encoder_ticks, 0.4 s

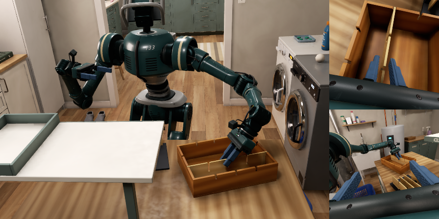R joints 28 22 -2 125 -73 81 -34, 354 -67 1177, -4 100 -7, 100 5 9, 110. L joints 20 69 -9 67 -77 77 -75, 478 529 934, 43 -47 -77, -79 -61 -7, 22. Torso joints 414. Base. Camera 1417 771 1632, -80 -41 -44, -42 90 -7
2370,2293,2020,3474,1215,2964,1661,110,2279,2828,1942,2810,1176,2926,1191,22,414,0,0,2048

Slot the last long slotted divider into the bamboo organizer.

2370,2293,2020,3474,1215,2964,1661,110,2289,2894,1961,2931,1206,2950,1314,22,414,0,0,2048
